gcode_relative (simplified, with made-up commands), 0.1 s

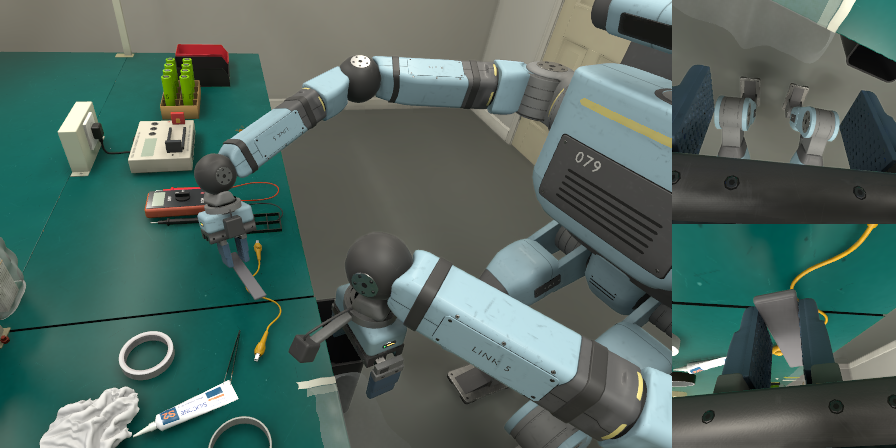R 778 -292 65, -4 37 -93, -99 -14 -1, 23. L 691 64 161, 0 0 -100, 0 -100 0, 94. Camera 909 343 670, -38 -68 -63, -90 44 7

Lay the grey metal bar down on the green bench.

T1 G91 G1 X0.6 Y-19.7 Z-7.1 A0.0 B0.2 C-3.0 S0.0
